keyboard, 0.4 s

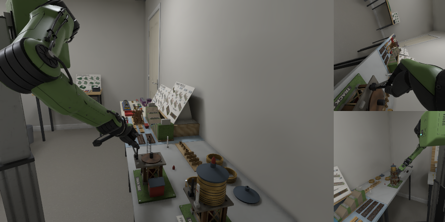R -122 353 728, 56 79 25, -27 -11 96, 0, tips 14 38 124, 16 55 126, 6 44 67, -10 38 58. Base. Camera 524, 1 26 97, 100 -3 0

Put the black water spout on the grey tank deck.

> d2 r9 w2 k2 q2 j1
